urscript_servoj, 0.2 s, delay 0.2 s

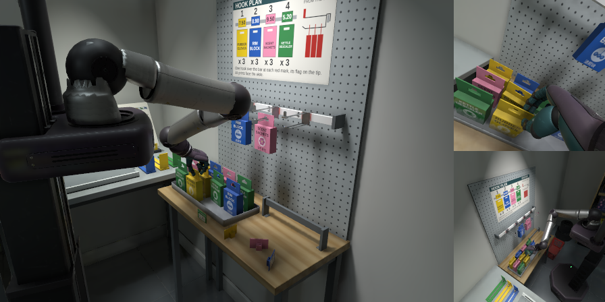R joints -15 106 61 92 23 -70 -55, 375 455 137, 5 22 -97, 97 22 10, 16, tips 15 32 124, 24 62 126, 6 62 125, -10 40 66, -22 39 59. Torso joints 913. Base. Camera 84 -668 606, 34 89 -31, 93 -35 0
servoj([-0.2533, 1.8456, 1.0703, 1.5983, 0.4045, -1.2175, -0.9524])
rq_move(214)
set_thumb([0.015, 0.032, 0.124])
set_index([0.024, 0.062, 0.126])
set_middle([0.006, 0.062, 0.125])
set_ring([-0.010, 0.040, 0.066])
set_little([-0.022, 0.039, 0.059])
set_torso([0.913])
set_base([0.000, 0.000, 0.0000])

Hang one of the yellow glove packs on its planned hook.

rq_move(245)
set_thumb([0.015, 0.038, 0.124])
set_index([0.024, 0.053, 0.126])
set_middle([0.006, 0.055, 0.125])
set_ring([-0.010, 0.041, 0.066])
set_little([-0.021, 0.039, 0.059])
set_base([0.000, 0.000, -0.0001])
